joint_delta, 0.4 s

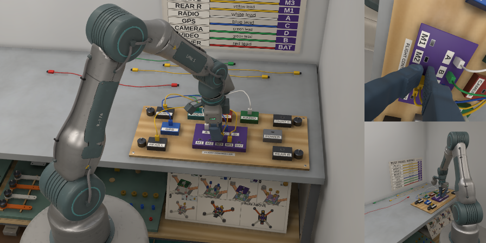R joints 62 21 115 -3 37 49, 258 -444 825, 2 -11 -99, 94 -33 6, 6. Torso joints 26. Base. Camera -950 -66 1964, 74 -17 -65, -24 -97 -3

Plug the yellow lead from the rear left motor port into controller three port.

R502503501508497492494 B500500500
